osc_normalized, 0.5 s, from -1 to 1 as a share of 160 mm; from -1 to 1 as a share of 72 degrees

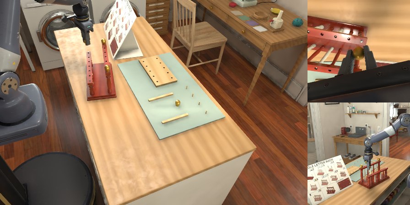R 448 299 191, 0 -1 -100, -27 96 -1, 25. Base. Camera 288 -871 891, 31 63 -71, 91 -40 4

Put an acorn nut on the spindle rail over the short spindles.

[0.005, 0.041, -0.141, 0.001, 0.002, 0.035, 0.99, 0.000, 0.000, 0.000]
